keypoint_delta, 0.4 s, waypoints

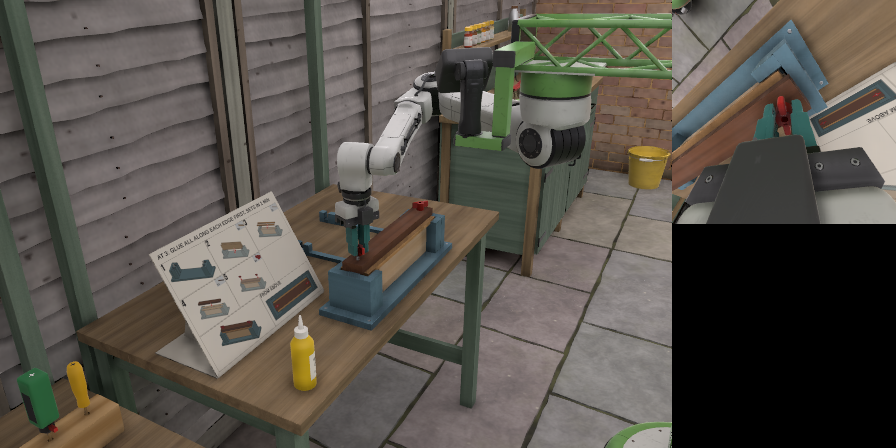R 27 626 1308, 0 100 0, -85 0 -52, 21. Base. Camera 800, -2 39 92, 100 4 0

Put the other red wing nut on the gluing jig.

R498504501482501491517501513 B500500500
